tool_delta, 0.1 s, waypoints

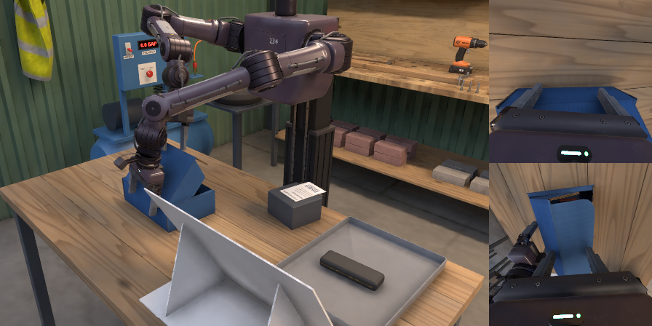R -212 485 1189, -5 95 -30, 73 24 64, 60. L -291 603 1070, -22 97 7, -63 -20 75, 110. Base. Camera 666, 0 41 91, 100 -1 0

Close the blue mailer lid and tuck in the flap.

R505511525516500496499 L499500500500500500500 B500500500
